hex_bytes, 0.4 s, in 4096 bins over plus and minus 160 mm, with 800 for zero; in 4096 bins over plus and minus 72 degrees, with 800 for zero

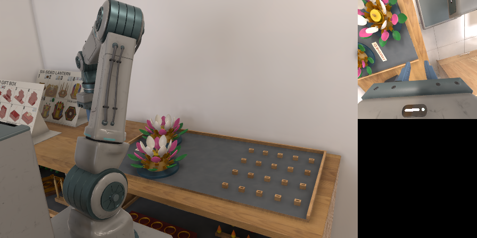R -308 373 1048, -1 100 0, -69 0 -72, 37. Base. Camera 568, -2 33 94, 100 5 0

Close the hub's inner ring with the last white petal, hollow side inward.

done
